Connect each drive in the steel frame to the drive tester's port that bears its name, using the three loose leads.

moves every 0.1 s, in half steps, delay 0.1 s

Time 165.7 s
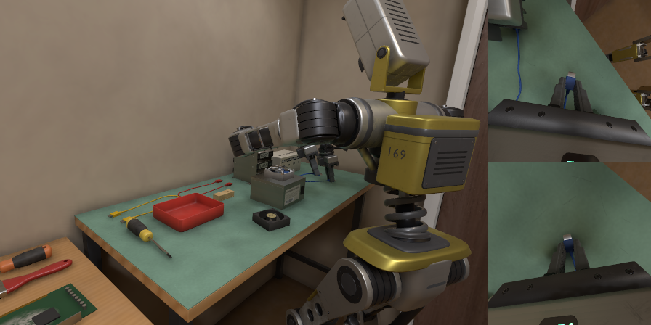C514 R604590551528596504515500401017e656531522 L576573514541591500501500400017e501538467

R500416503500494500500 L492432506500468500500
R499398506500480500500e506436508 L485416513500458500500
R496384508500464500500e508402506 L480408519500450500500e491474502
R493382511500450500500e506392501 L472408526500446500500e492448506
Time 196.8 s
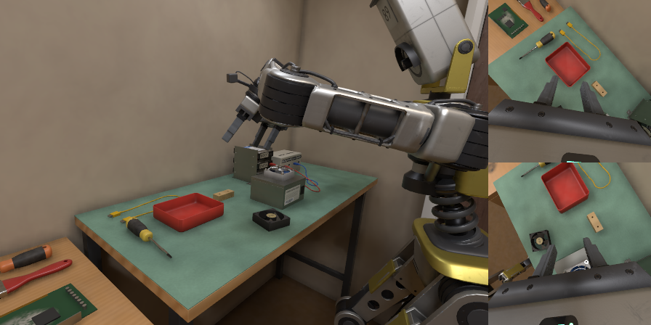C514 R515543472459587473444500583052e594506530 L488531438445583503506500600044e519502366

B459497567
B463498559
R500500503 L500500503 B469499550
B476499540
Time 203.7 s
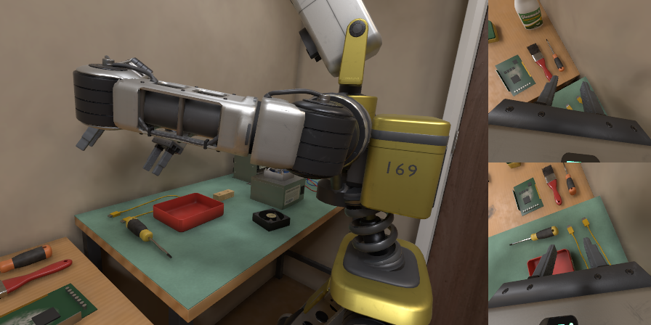C514 R433559440458581459431500572052e521521489 L403536412442581489481500598044e452505349

R468558480 L470536483500484503500
R483544488 L484534490500494503500
R493528495 L491524495
R497518500 L496516498500500500500
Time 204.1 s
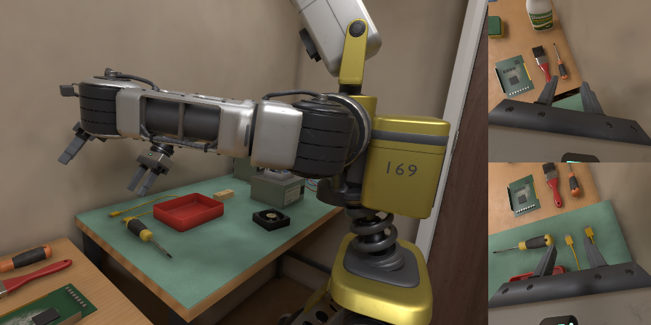C514 R424574433459579455426500567052e515528480 L393545407443579479466500594044e452509352

R497508500498500501500
R499502498
hold
hold
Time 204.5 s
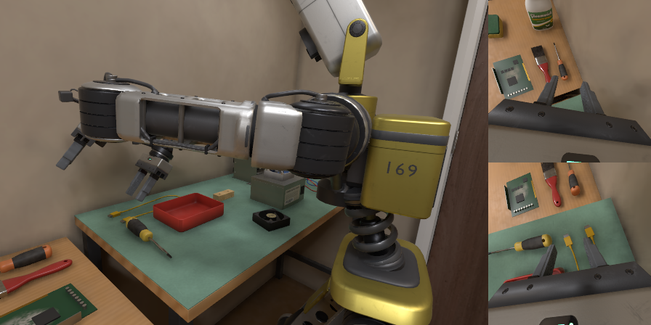C514 R423577433459579454426500567052e515529479 L393547406443579479465500594044e452510351

R495512494500496500500
R490526485502492499500
R485538479502488499500
R482542481501486502500
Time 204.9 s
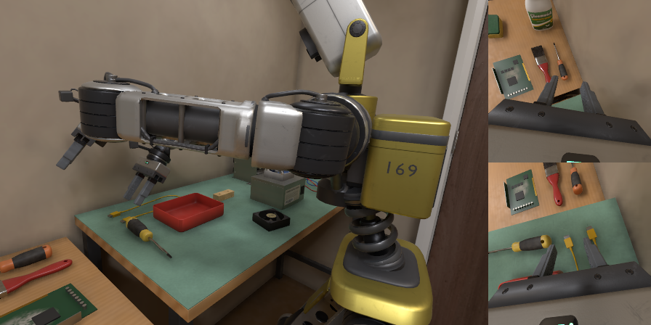C514 R422581431461579453423500564052e513531476 L393547406443579479466500594044e452510351

R487542487500490500500
R492538491500496500500
R495528494
R497520500
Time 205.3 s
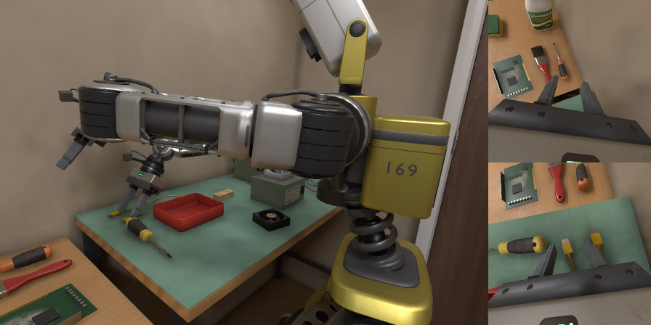C514 R419589428464579450419500559052e510535467 L393547406443579479466500594044e452510351

R498512501
R500508500
hold
hold
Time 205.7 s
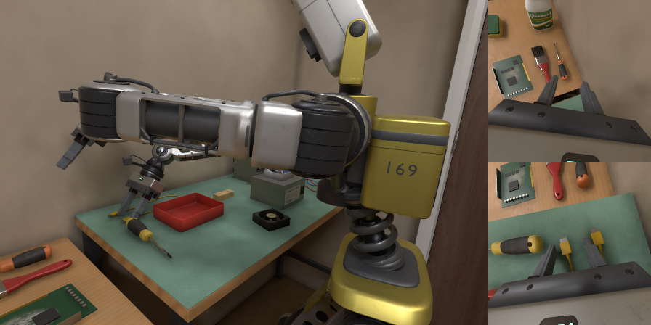C514 R419591428464579451419500559052e509536465 L393547406443579479466500594044e452510351

hold
R500502500500498500460
R500502500500498500460
R498502501500500500460
hold
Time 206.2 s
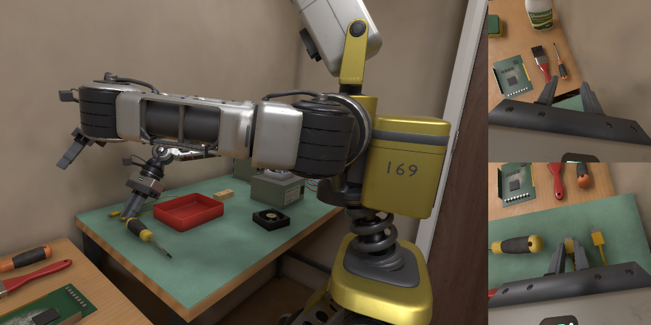C514 R419591428464579450419500558017e509536465 L393547406443579479466500594044e452510351

hold
hold
R501494502 L503502503
R502478506 L505502509
R510462518 L513506518
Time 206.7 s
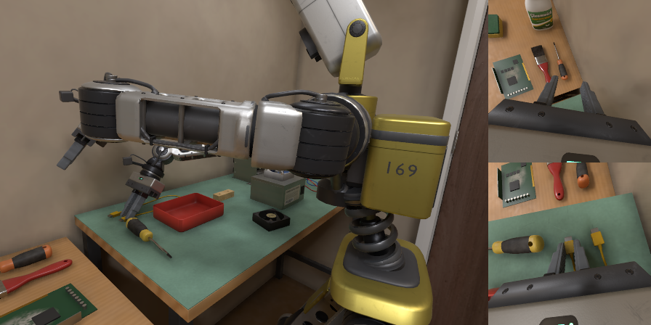C514 R419591428464579450419500559017e509536465 L393548407443579479466500594044e452510352

R521454535 L520512527500498500500
R532456557 L526524541
R544462575 L534536553
R552470587 L539548559
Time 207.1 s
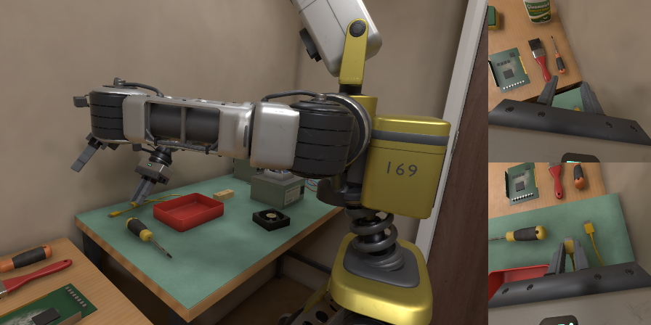C514 R425581437464579451419500559017e514533476 L398551414443579479465500594044e453511357

R554478593 L541554562
R554484593 L543558563502498499500
R554490593 L543564561
R552492587 L536562553
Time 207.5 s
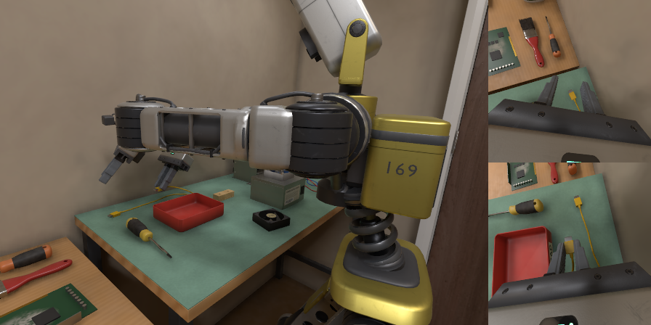C514 R437577457464579450419500559017e526531492 L407563428444580478464500593044e456517368

R544496575 L529554544
R534498560 L520542530
R526498544 L513532518
R517500530 L505520509
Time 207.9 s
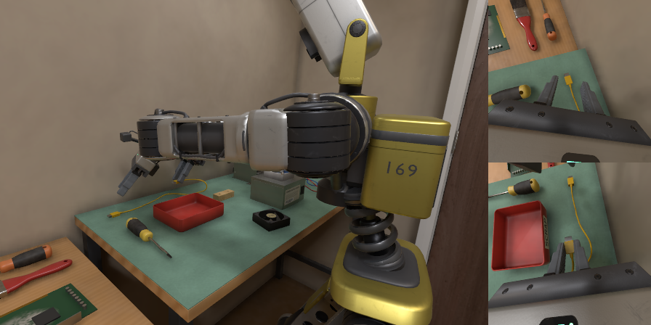C514 R446576473464579450419500559017e537531500 L413574436444580478464500593044e462523378

R510502518 L503512503
R505502509 L501506502
L500502500
hold
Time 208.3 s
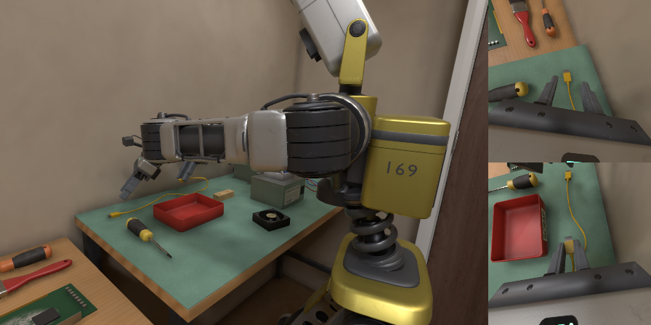C514 R448576476464579450419500559017e540531502 L414577437444580478464500593044e463524379

hold
hold
hold
L492512494500498500500
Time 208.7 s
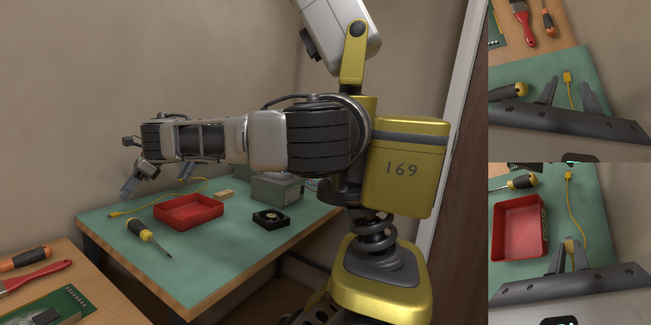C514 R448576476464579450419500559017e540531502 L413577437444580478464500593044e463524379

L483526488499496498500
L478538487500496497500
L480544488502496499500
L482542491
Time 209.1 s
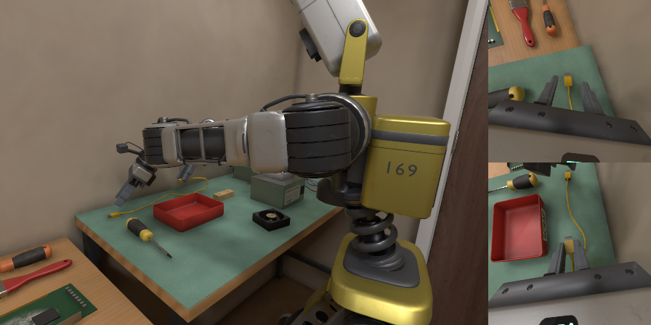C514 R448576476464579450419500559017e540531502 L410583434445580477461500592044e464527380

L489536496500498500500
L494528499
L497520500
L499512498
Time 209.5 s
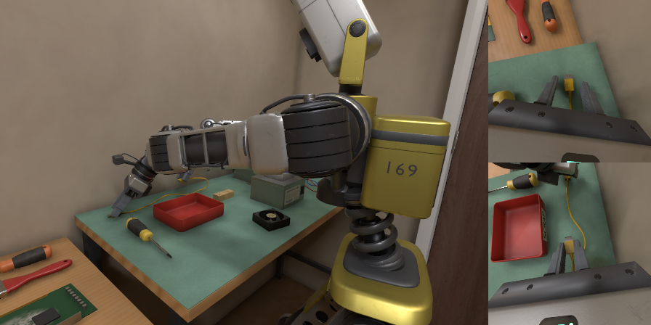C514 R448576476464579450419500559017e540531502 L408590434445580476460500592044e466531382

L499508498
hold
hold
L500502500500500500460
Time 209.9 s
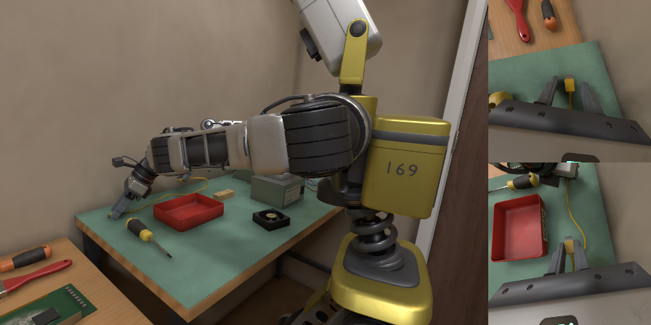C514 R448576476464579450419500559017e540531502 L407591433445580476460500592044e466532382

L500502500500500500460
L500502500500500500476
hold
hold
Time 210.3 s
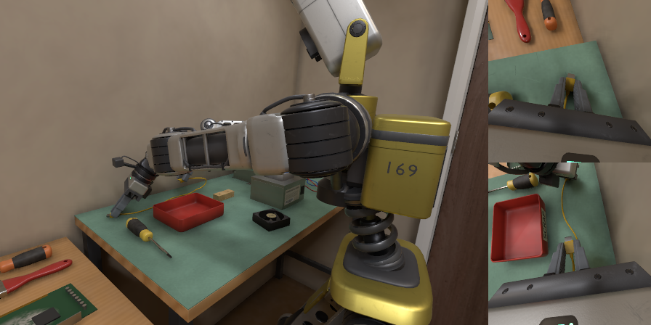C514 R448576476464579450419500559017e540531502 L407591433445580476460500592017e466532382

hold
R500488500 L500486500
R500474500 L500466500
R500454503e499474506 L500440500
R502438506e501468507 L503424500
